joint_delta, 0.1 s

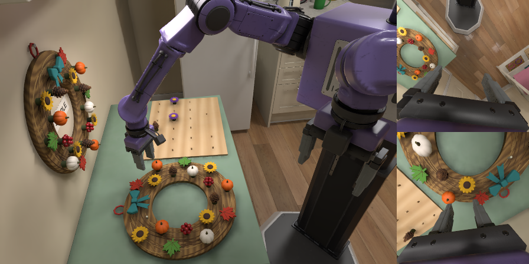R joints 119 11 -23 86 37 -42 36, 507 -447 107, 1 0 -100, 92 39 1, 46. L joints 134 29 67 116 98 91 -133, 383 55 362, 0 0 -100, 0 100 0, 94. Torso joints 838. Base. Camera 769 146 738, -49 -59 -64, -74 67 -5

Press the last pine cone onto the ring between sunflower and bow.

R529572465533476523421500 L500500500501500500500500 B500500500
